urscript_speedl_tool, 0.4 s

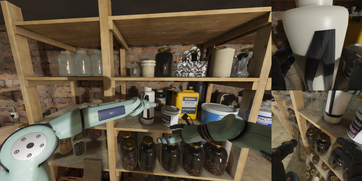R 179 334 450, -54 54 64, 77 0 64, 111, tips 0 -68 177, 15 66 178, -15 67 178. L 92 237 702, 36 25 90, 93 0 -37, 134, tips 0 79 176, 15 -77 178, -15 -77 178. Camera 392, 0 18 98, 100 0 0

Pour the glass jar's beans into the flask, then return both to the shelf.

speedl(in_tool([0.000, 0.000, 0.000, 0.00, 0.00, 0.00]), a=5) # right
rq_move(67) # right
set_thumb([0.000, 0.000, 0.000]) # right
set_index([0.000, 0.000, 0.000]) # right
set_middle([0.000, 0.000, 0.000]) # right
speedl(in_tool([-0.021, 0.000, -0.078, 0.00, 0.00, 0.00]), a=5) # left
rq_move(30) # left
set_thumb([0.000, 0.000, 0.000]) # left
set_index([0.000, 0.000, 0.000]) # left
set_middle([0.000, 0.000, 0.000]) # left
